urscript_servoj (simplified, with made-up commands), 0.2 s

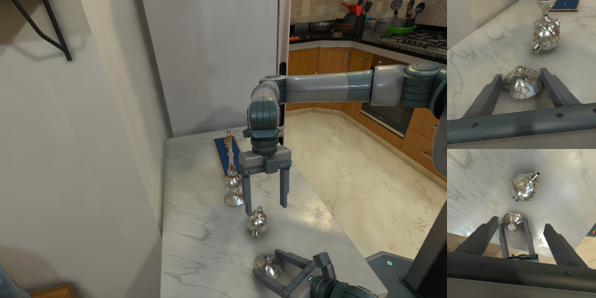R joints 80 48 -74 111 89 -88 -24, 584 -211 149, 7 20 -98, -100 7 -6, 94. L joints 35 16 -49 98 -120 49 -24, 620 -128 17, 29 -84 -46, -95 -32 0, 78. Torso joints 653. Base. Camera 823 232 667, -24 -81 -54, -94 34 -9
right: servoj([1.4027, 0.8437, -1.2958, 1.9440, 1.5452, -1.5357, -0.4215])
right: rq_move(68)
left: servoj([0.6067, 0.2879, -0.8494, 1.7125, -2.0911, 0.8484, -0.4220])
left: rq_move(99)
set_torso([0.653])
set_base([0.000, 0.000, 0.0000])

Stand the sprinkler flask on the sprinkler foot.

right: servoj([1.3281, 0.9405, -1.2533, 1.9876, 1.5224, -1.4030, -0.3084])
left: servoj([0.6064, 0.2873, -0.8501, 1.7129, -2.0945, 0.8478, -0.4220])
left: rq_move(119)
set_base([0.000, 0.000, 0.0001])
